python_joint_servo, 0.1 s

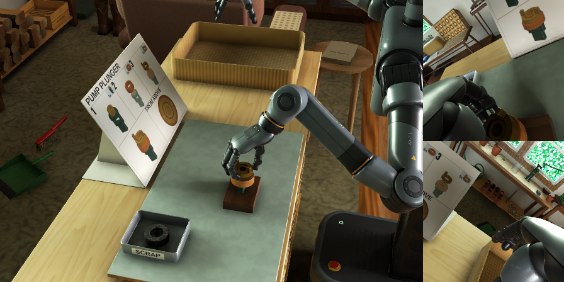R joints 89 51 -48 89 -112 96 -129, 582 -45 289, 0 0 -100, 100 0 0, 96, tips 17 -13 122, 29 106 123, 6 107 125, -18 107 121. L joints -17 54 30 136 44 -95 43, 417 474 114, -1 0 -100, -87 -50 1, 44, tips 17 -18 123, 26 -79 125, 6 -78 125, -15 -72 121. Torso joints 554. Base. Camera 172 1510 966, 25 -77 -59, -95 -30 -1
right.servo_j([1.553, 0.891, -0.836, 1.557, -1.962, 1.670, -2.245])
right.gripper.move(0.096)
right.move_thumb(0.017, -0.013, 0.122)
right.move_index(0.029, 0.106, 0.123)
right.move_middle(0.006, 0.107, 0.125)
right.move_ring(-0.018, 0.107, 0.121)
left.servo_j([-0.291, 0.946, 0.518, 2.368, 0.760, -1.659, 0.743])
left.gripper.move(0.044)
left.move_thumb(0.017, -0.018, 0.123)
left.move_index(0.026, -0.079, 0.125)
left.move_middle(0.006, -0.078, 0.125)
left.move_ring(-0.015, -0.072, 0.121)
torso.move(0.554)
base.move(0.000, 0.000, 0.000)

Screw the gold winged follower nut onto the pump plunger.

right.servo_j([1.555, 0.891, -0.836, 1.557, -1.962, 1.671, -2.244])
left.servo_j([-0.306, 0.923, 0.583, 2.349, 0.879, -1.597, 0.541])
left.gripper.move(0.029)
left.move_thumb(0.020, -0.042, 0.117)
left.move_index(0.025, -0.062, 0.122)
left.move_middle(0.006, -0.070, 0.123)
